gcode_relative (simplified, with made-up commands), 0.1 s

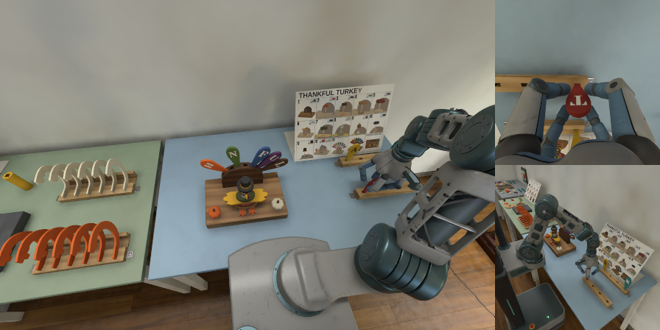R 335 -359 97, 0 3 -100, 69 73 3, 42, tips 0 -30 157, 30 0 157, 0 30 157, -30 0 158. Base. Head -7 54. Camera 13 154 742, 58 -8 -81, -13 -99 0

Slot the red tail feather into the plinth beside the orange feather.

G91 G1 X0.9 Y-0.2 Z-1.4 A3.9 B-0.4 C0.2 S42.3
